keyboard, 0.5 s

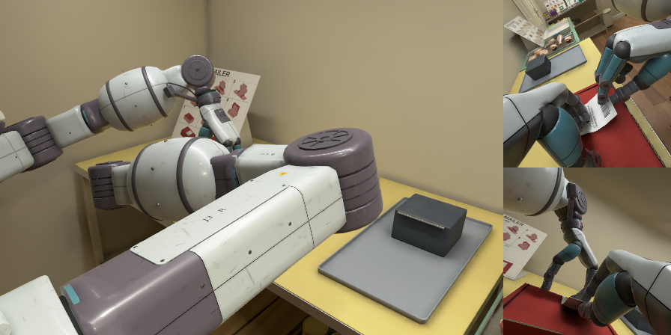R -109 411 897, 45 69 56, 59 -70 39, 0, tips 22 45 153, 25 67 154, 9 55 80. L -94 430 977, -18 98 1, -79 -15 59, 61, tips 22 -17 154, 30 -99 155, 6 -97 154. Base. Camera 1377, 0 40 92, 100 0 0

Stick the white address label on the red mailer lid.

R> z18 thumb -1 -14 0 index -1 10 0 middle 0 0 10 L> z6 index 0 -1 0 middle -1 -2 1
